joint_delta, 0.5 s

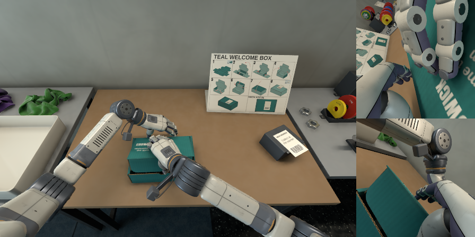R joints 23 15 -64 117 -3 -60 35, 425 115 118, 29 26 -92, 70 60 39, 96, tips 18 -10 122, 21 106 124, 4 106 125, -12 107 121, -29 104 102. L joints 29 26 -28 85 71 -73 -61, 556 124 61, 9 -12 -99, -17 98 -14, 96, tips 15 12 123, 21 -106 124, 4 -106 125, -13 -107 122, -28 -103 103. Torso joints 741. Base. Head 6 48. Camera 128 8 671, 66 7 -74, 10 -99 0

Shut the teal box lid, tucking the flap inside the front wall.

R555461505456602399470488t496505502i500497501m500497500r500496500l501498501 L500500500499501500498500t500499500i500501500m500500500r500501500l499499499 B500500500
